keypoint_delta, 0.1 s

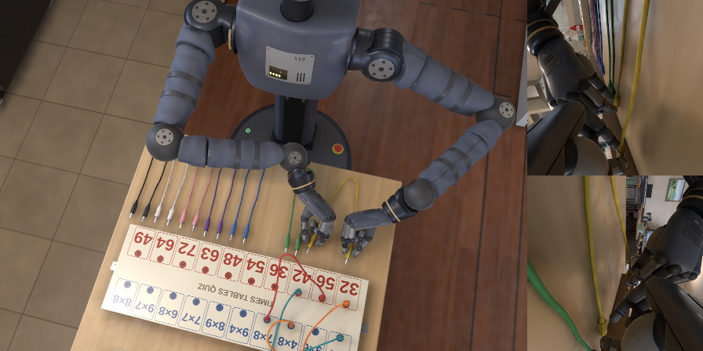R 108 1270 330, -25 60 -76, 93 -5 -35, 8, tips 15 30 125, 15 64 126, 6 43 74, -10 40 66, -21 39 60. L 200 1259 299, -30 57 -76, 94 5 -33, 0, tips 14 -35 125, 16 -57 126, 6 -44 65, -10 -42 58, -21 -41 52. Base. Camera 1291, -1 93 37, 100 1 0

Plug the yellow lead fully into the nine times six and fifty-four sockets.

R501513502494496499502495496t500501500i500499500m500500499l500500500 L500500500496500501505500498t501492498i501508497m500500501r500500500l500500500 B500500500
